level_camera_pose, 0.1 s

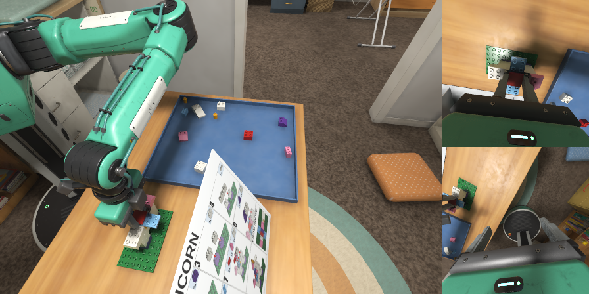R -506 296 137, 0 100 0, -87 0 -49, 110. L -216 512 220, 0 100 0, 18 0 98, 31. Base. Camera 1398, -2 77 64, 100 3 0
R374574284500600500413500451110 L446628305500600500518500598031 B500500500

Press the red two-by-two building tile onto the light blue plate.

L446629305500600500518500598000
